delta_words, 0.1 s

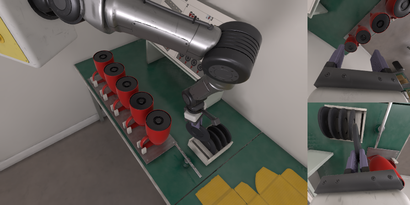R 192 708 456, 21 97 -10, -62 5 -78, 9. L -134 440 869, 0 100 0, -28 0 -96, 71. Base. Camera 1691, 0 78 63, 100 0 0

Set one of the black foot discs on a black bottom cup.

R left 42 up 39 away 36 tipaway 3 ccw 18 tipright 3 close 9 L right 0 B500500500
